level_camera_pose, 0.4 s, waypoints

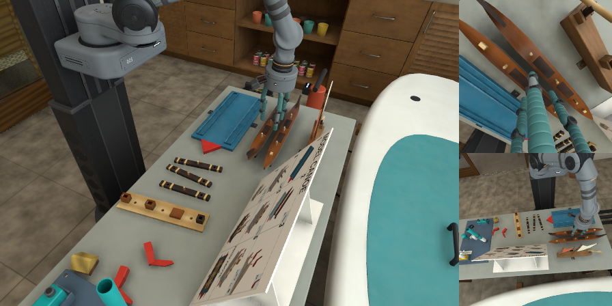R 169 625 845, -1 100 1, 90 1 -43, 62. Base. Camera 685, 2 68 73, 100 -2 0
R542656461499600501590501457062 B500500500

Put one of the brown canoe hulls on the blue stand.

R542662461500600500590501457020
